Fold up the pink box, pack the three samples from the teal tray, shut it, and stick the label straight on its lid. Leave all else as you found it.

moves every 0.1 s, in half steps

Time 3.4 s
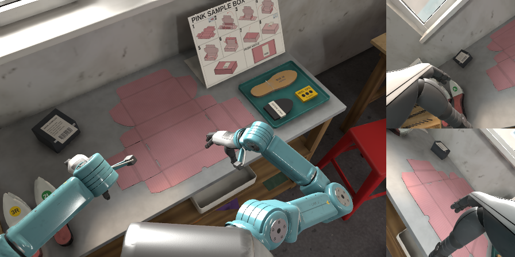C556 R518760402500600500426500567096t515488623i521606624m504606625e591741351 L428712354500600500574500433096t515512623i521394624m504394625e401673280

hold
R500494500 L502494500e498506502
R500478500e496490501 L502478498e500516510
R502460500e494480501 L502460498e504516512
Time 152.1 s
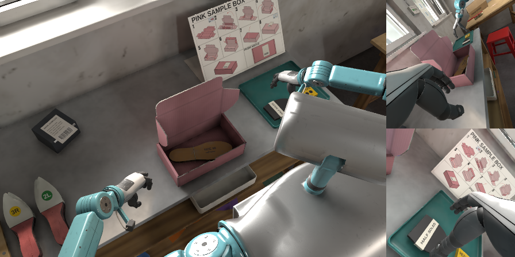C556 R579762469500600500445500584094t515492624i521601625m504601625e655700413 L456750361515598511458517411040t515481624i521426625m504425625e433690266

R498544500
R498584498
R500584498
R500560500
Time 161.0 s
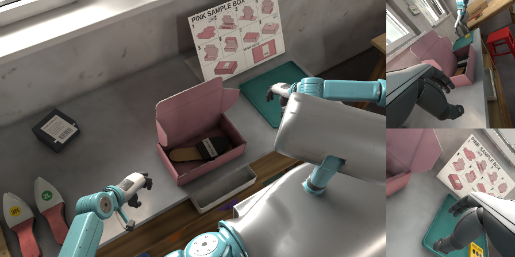C556 R573760454500600500456500590073t515504625i521591626m504592625e654702413 L456750361515598512458517411040t515481624i521426625m504425625e433690266

R597506586500496500500m500501500
R595506586500494500500
R595508586500494500500
R597508586500496500500
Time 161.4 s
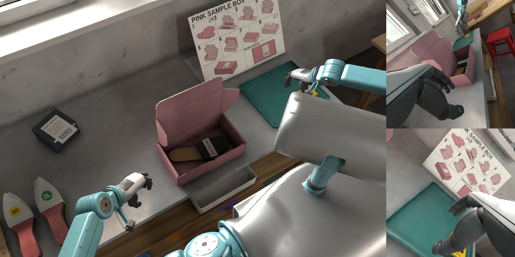C556 R593761472500600499452501588077t515501624i521592625m504593625e661695408 L456750361515598512458517411040t515481624i521426625m504425625e433690266

R597506586502496500500
R590504579502496500500
R557504550
hold
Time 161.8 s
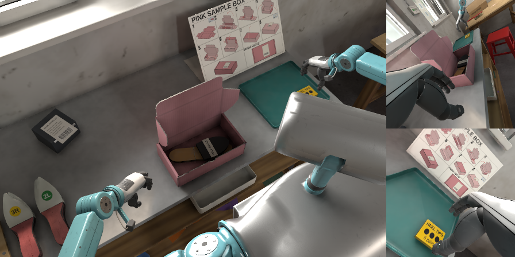C556 R610762487499600500450500587077t515501624i521592625m504593625e661695408 L456750362515598511458517411040t515481624i521426625m504425625e433690266

hold
hold
R500500500
R500524500
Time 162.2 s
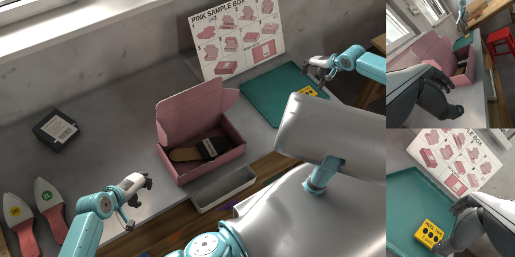C556 R610762487500600500450500587077t515501624i521592625m504593625e661695408 L456750361515598511458517411040t515481624i521426625m504425625e433690266

R500566500500504500500
R500584500e482526513
R500570500
R500552500
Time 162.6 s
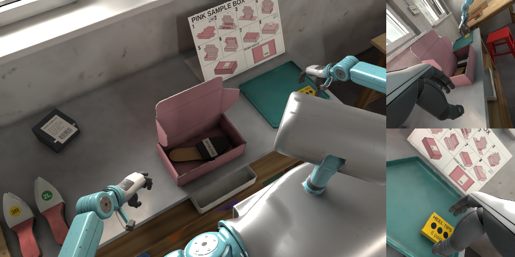C556 R610776487500600500452500588077t515501624i521592625m504593625e658700410 L456750362515598511458517411040t515481624i521426625m504425625e433690266

R500548498
R500536500
R500518500
hold
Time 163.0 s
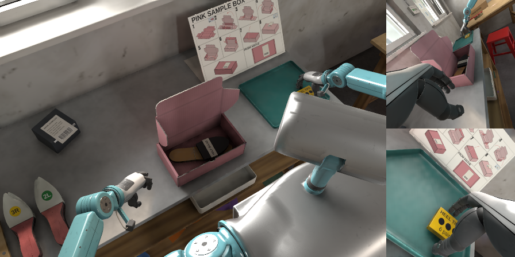C556 R610783487500600500452500588077t515501624i521592625m504593625e656703411 L456750362515598511458517411040t515481624i521426625m504425625e433690266

hold
hold
Rt500502500i500497500m500497500
Rt500508500i500492500m500491500
Rt500512500i500488500m500488500
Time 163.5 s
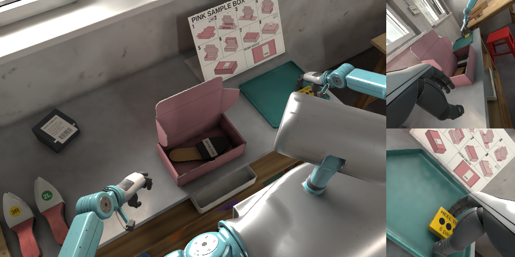C556 R610783487500600500452500588068t515505625i521587625m504587625e656703411 L456750361515598511458517411040t515481624i521426625m504425625e433690266

Rt500511500i500488500m500488500
Rt500511500i500488500m500489500
Rt500509500i500495500m500495500
Rt500502500i500499500m500501500
Rt500510499i500495499m500499499
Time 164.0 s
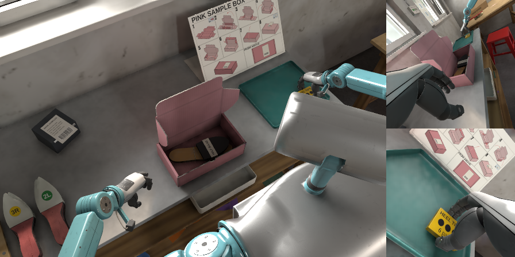C556 R610783487500600500452500588052t515512625i521579626m504580625e656703411 L456750361515598511458517411040t515481624i521426625m504425625e433690266

Rt501517498i500490499m500495499
Rt501519497i500488498m500493499
Rt501520497i500485498m500491499
hold
Rt501520497
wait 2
R501450492500502500500
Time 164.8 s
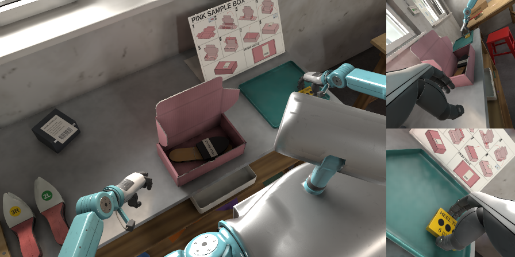C556 R610783487500600500452500588049t515514625i522577626m504578625e656703411 L456750361515598511458517411040t515481624i521426625m504425625e433690266

R499402480500504500500
R491390457500508500500
R473414433500510500500
R441448424500508500500
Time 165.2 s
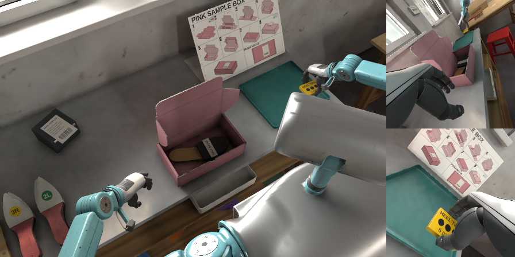C556 R608764479500600501456499590049t515514625i522577626m504578625e664693405 L456750361515598512458517411040t515481624i521426625m504425625e433690266

R413476423498506500500
R397488423498504500500
R394490422498504500500
R396490421500504500500
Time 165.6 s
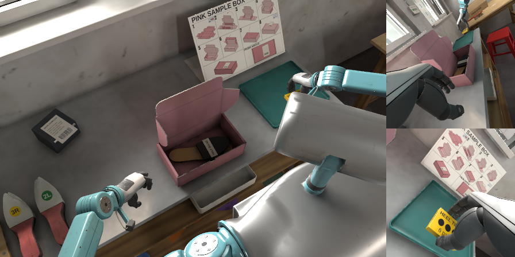C556 R588760462500600500460500592049t515514625i522577626m504578625e662695408 L456750361515598511458517411040t515481624i521426625m504425625e433690266

R396490421500504500500e450540540
R395490424500504500500
R395490424500504500500
R391496428
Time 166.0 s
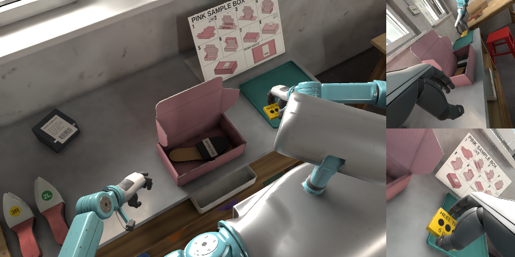C556 R566758446500600501463499593049t515514625i522577626m504578625e649706416 L456750362515598511458517411040t515481624i521426625m504425625e433690266

R388500435
R387502437e376552534
R387500437t502521496i499486497e368544525
R387500437e364538514
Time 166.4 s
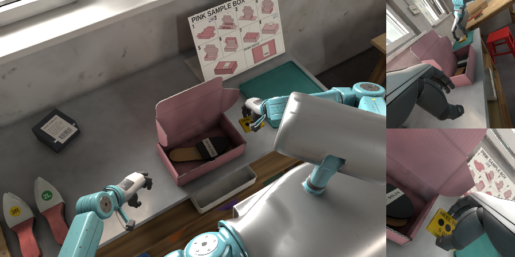C556 R542758433500600500463500593049t515514625i521577626m504578625e623717424 L456750362515598511458517411040t515481624i521426625m504425625e433690266

R385502437e365532501
R385500437e365524489
R387500437e369518478
R387502437e374510470
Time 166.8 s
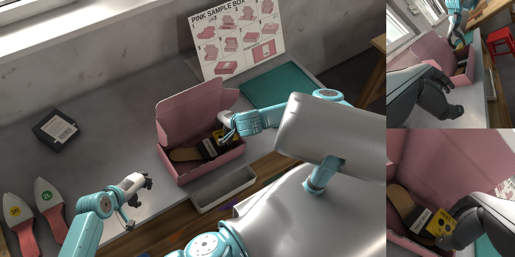C556 R518758419500600500463500593049t516513624i521577625m504578625e595723422 L456750361515598511458517411040t515481624i521426625m504425625e433690266

R385502439e378502461
R380504446e383496452
R386506457e395492450
R429504475e438492465
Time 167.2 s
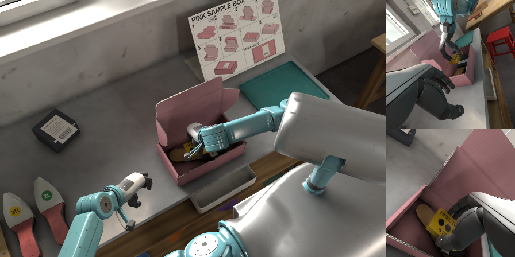C556 R493759408501600500463500593049t516513624i521577625m504578625e570722413 L456750361515598511458517411040t515481624i521426625m504425625e433690266

R474500492e480496487
hold
hold
hold
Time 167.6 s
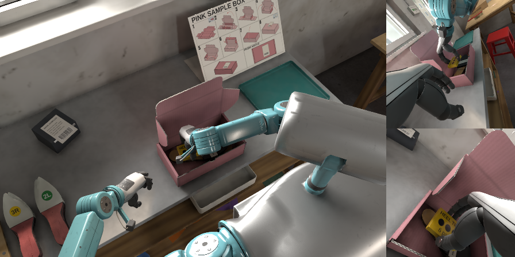C556 R490759407500600500463500593049t516513624i521577625m504578625e567721411 L456750362515598511458517411040t515481624i521426625m504425625e433690266

R485514523
R476530542
R481546533
R492556513
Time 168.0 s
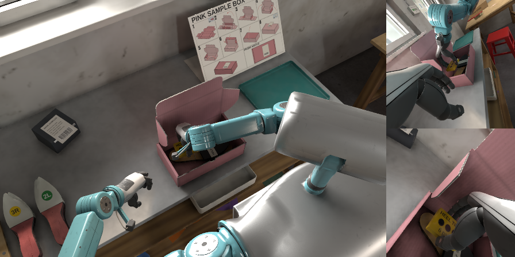C556 R487765413500600500463500593049t516513624i521577625m504578625e567722410 L456750362515598511458517411040t515481624i521426625m504425625e433690266

R500560500
R502560500
R500546500
R500528500e502506498
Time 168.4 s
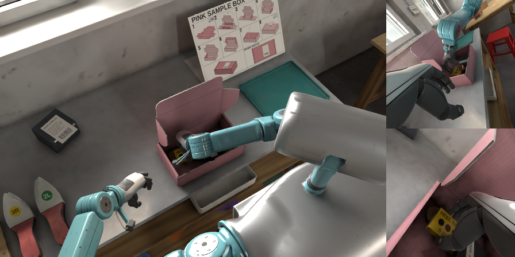C556 R487777413500600500463500593049t516513624i521577625m504578625e568727407 L456750362515598511458517411040t515481624i521426625m504425625e433690266

R500520498
R500516500
R500510500
hold
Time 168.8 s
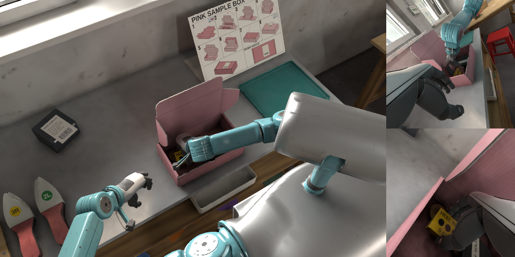C556 R487780413500600500463500593049t516513624i521577625m504578625e568728407 L456750361515598511458517411040t515481624i521426625m504425625e433690266

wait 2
Rt500511499i500493499m500496499
R500500500t501500500i500499500m500499500
Rt500499500i500501500m500501500
Rt500499500i500502500m500502500
Rt500499500i500502500m500503500
